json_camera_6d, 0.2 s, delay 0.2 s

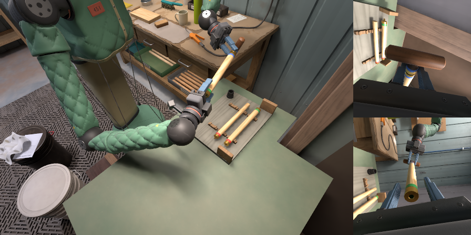R 120 -105 643, 51 -72 47, -21 -63 -75, 58. L 244 -288 764, 47 83 -30, 21 -43 -88, 28. Camera 752, -9 -60 -80
{"right": {"position": [0.120, -0.105, 0.643], "rotation": [-0.836, -0.282, 0.470, -0.205, -0.634, -0.746], "gripper": 0.058}, "left": {"position": [0.244, -0.288, 0.764], "rotation": [0.858, -0.352, 0.373, 0.205, -0.431, -0.878], "gripper": 0.028}}

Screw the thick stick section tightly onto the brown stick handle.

{"right": {"position": [0.121, -0.105, 0.644], "rotation": [-0.812, -0.214, 0.543, -0.289, -0.662, -0.692], "gripper": 0.058}, "left": {"position": [0.244, -0.288, 0.764], "rotation": [0.858, -0.348, 0.376, 0.207, -0.436, -0.876], "gripper": 0.000}}
